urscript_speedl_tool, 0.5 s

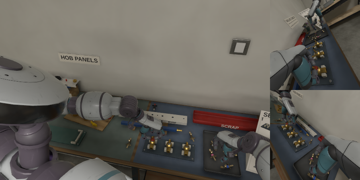R 371 857 655, -8 99 9, -19 -11 98, 28, tips 21 24 153, 22 91 155, 9 54 93. L 68 900 786, 1 100 1, -100 1 -8, 6, tips 24 -38 134, 27 -74 136, 9 -55 79. Base. Camera 954, -2 59 81, 100 3 0

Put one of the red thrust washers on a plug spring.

speedl(in_tool([0.000, 0.000, 0.000, 0.00, 0.00, 0.00]), a=5) # right
rq_move(196) # right
set_thumb([0.000, 0.000, 0.000]) # right
set_index([0.000, 0.000, 0.000]) # right
set_middle([0.000, 0.000, 0.000]) # right
speedl(in_tool([0.000, 0.000, 0.004, 0.00, 0.00, 0.00]), a=5) # left
rq_move(255) # left
set_thumb([0.000, 0.000, 0.000]) # left
set_index([0.001, 0.002, 0.000]) # left
set_middle([0.000, 0.000, 0.000]) # left
set_base([0.000, 0.000, 0.000])
